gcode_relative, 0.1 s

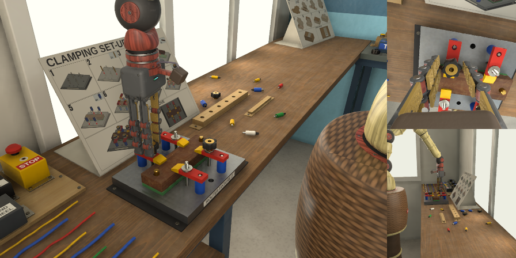R 475 256 102, 0 0 -100, 31 -95 0, 41. Base. Camera 7 630 460, 59 -65 -49, -75 -67 -1

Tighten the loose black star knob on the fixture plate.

G91 G1 X-0.2 Y-0.4 Z0.3 A0.0 B0.0 C12.4 S41.3
